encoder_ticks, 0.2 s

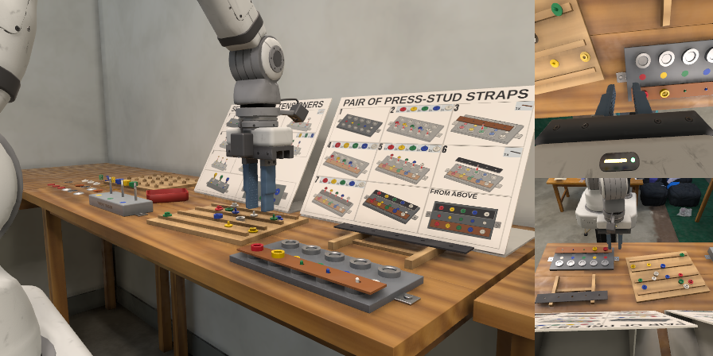R joints -16 17 118 0 45 12, 483 119 82, 0 0 -100, 6 -100 0, 27. Torso joints 400. Camera 65 -409 212, 63 77 -13, 77 -64 -2
1868,2241,3395,2046,2558,2190,27,400

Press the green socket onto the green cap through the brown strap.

1815,2285,3321,2050,2586,2241,27,400
